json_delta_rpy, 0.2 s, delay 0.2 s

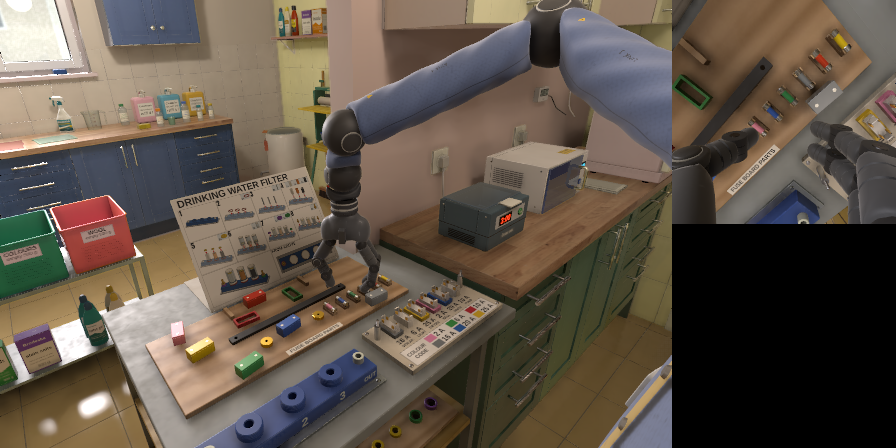R 758 -173 83, -1 -1 -100, -73 -69 2, 62, tips 0 -43 176, 15 41 178, -15 41 178. Base. Camera 107 311 596, 75 -52 -41, -59 -81 -4

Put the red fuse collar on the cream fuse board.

{"arm": {"position": {"x": 22.9, "y": 41.1, "z": 0.4}, "rotation": {"roll": -0.2, "pitch": 0.0, "yaw": 8.8}, "grip": 0.41}}
